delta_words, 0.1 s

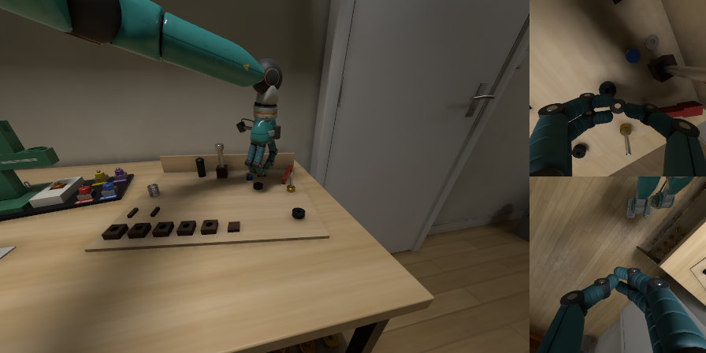R 353 -68 -76, 0 100 0, -80 -1 60, 0, tips 0 -7 145, 12 3 146, -12 3 146. L -4 208 460, -3 100 3, 51 -1 86, 13, tips 0 17 130, 12 -13 131, -12 -13 131. Base. Head 37 26. Camera 268, 0 44 90, 100 0 0

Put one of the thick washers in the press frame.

R right 0t500501500i500499499m500499499 L left 1 up 1 near 2 tipaway 0 close 13t500490494i500509496m500508496 B500500500
